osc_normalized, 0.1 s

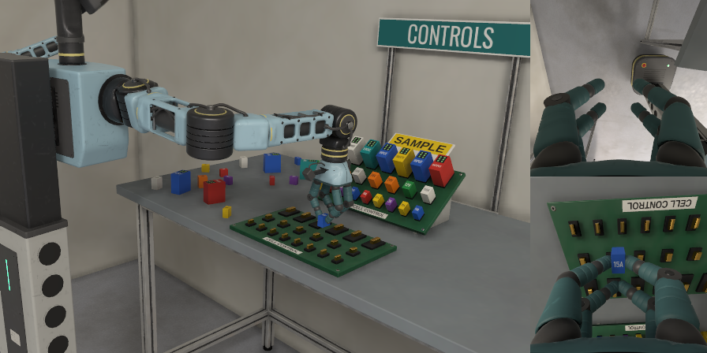R 309 -611 91, 1 2 -100, 16 99 3, 9, tips 19 -13 130, 19 12 130, -19 5 127, -19 -5 127. L 298 376 222, 0 0 -100, 0 -100 0, 34, tips 19 25 131, 19 -25 131, -19 -25 131, -19 25 131. Base. Camera -735 -1256 541, 75 60 -28, 63 -77 2

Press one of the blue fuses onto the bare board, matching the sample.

[-0.052, -0.085, -0.043, 0.000, 0.000, 0.000, 1.00, 0.000, 0.000, 0.000, 0.000, 0.000, 0.000, 0.000, 0.000, 0.000, 0.000, 0.000, 0.000, 0.000, 0.000, 0.000, 0.000, 0.000, 0.000, 0.38, 0.000, 0.000, 0.000, 0.000, 0.000, 0.000, 0.000, 0.000, 0.000, 0.000, 0.000, 0.000, 0.000, 0.000, 0.000]
